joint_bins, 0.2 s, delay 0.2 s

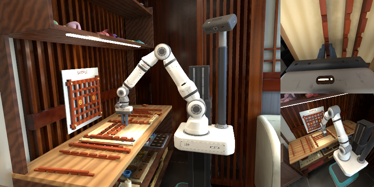R joints 82 24 114 0 43 -86, 124 -469 38, 0 0 -100, 5 -100 0, 13. Torso joints 401. Base. Camera 1335 142 455, -92 -37 -15, -37 93 -5

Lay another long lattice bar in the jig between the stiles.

128 130 129 128 125 128 0 128 128 128 128
